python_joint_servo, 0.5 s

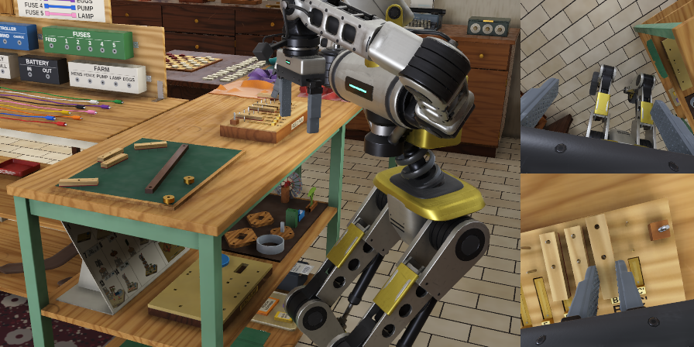R joints 92 137 -89 66 -83 73 -27, -27 -770 848, 24 -24 -94, -71 -70 0, 21. L joints 125 45 -89 114 123 -103 72, 333 161 1040, 0 0 -100, 0 -100 0, 110. Torso joints 291. Base. Camera 845 1227 1371, -35 -87 -35, -93 38 1
right.servo_j([1.601, 2.387, -1.559, 1.150, -1.449, 1.277, -0.469])
right.gripper.move(0.021)
left.servo_j([2.178, 0.793, -1.547, 1.981, 2.155, -1.803, 1.263])
left.gripper.move(0.110)
torso.move(0.291)
base.move(0.000, 0.000, 0.000)

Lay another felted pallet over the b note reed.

right.servo_j([1.612, 2.388, -1.573, 1.154, -1.452, 1.268, -0.468])
right.gripper.move(0.000)
left.servo_j([2.181, 0.791, -1.546, 1.976, 2.158, -1.807, 1.262])
torso.move(0.289)
